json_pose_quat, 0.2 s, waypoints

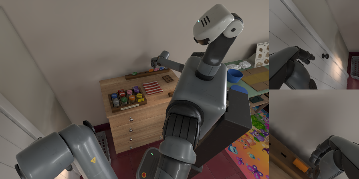R 426 -620 109, 5 -3 -100, 75 -66 6, 13, tips 17 32 124, 25 62 125, 6 62 124, -13 40 67. L 397 457 457, 0 0 -100, -100 0 0, 96, tips 17 13 122, 29 -106 123, 6 -107 125, -18 -107 121. Base. Camera 116 473 920, 30 -63 -72, -89 -45 2
{"right": {"position": [0.426, -0.620, 0.109], "rotation": [0.025, 0.911, 0.411, 0.016], "gripper": 0.013, "thumb": [0.017, 0.032, 0.124], "index": [0.025, 0.062, 0.125], "middle": [0.006, 0.062, 0.124], "ring": [-0.013, 0.040, 0.067]}, "left": {"position": [0.397, 0.457, 0.457], "rotation": [0.000, 0.707, -0.707, 0.000], "gripper": 0.096, "thumb": [0.017, 0.013, 0.122], "index": [0.029, -0.106, 0.123], "middle": [0.006, -0.107, 0.125], "ring": [-0.018, -0.107, 0.121]}, "base": [0.000, 0.000, 0.000]}

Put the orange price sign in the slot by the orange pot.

{"right": {"position": [0.424, -0.625, 0.100], "rotation": [0.027, 0.911, 0.411, 0.016], "gripper": 0.014, "index": [0.025, 0.061, 0.125]}}
